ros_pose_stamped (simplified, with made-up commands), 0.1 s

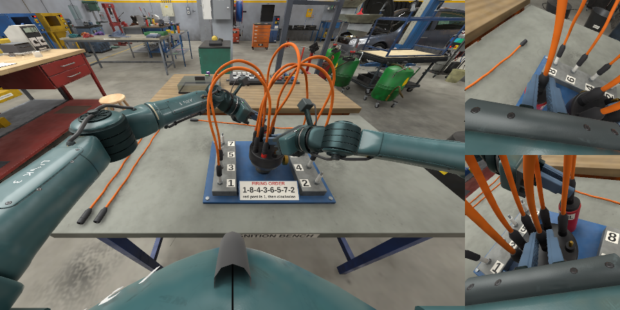R 514 -120 156, 70 49 -52, 58 -81 1, 15. L 644 -111 158, 23 -83 -50, -96 -26 0, 15. Base. Head 0 43. Camera 111 0 461, 73 0 -68, 0 -100 0
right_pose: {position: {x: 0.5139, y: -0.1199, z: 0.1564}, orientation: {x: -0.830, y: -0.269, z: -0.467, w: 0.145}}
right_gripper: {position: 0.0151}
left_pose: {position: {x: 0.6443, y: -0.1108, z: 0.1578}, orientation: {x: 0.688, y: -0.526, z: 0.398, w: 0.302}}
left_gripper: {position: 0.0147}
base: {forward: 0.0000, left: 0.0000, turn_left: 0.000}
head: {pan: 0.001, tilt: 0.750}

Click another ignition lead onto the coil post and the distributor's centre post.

right_pose: {position: {x: 0.5149, y: -0.1198, z: 0.1595}, orientation: {x: -0.832, y: -0.269, z: -0.464, w: 0.144}}
right_gripper: {position: 0.0000}
left_pose: {position: {x: 0.6444, y: -0.1108, z: 0.1623}, orientation: {x: 0.687, y: -0.527, z: 0.398, w: 0.305}}
left_gripper: {position: 0.0000}
head: {pan: -0.001, tilt: 0.750}
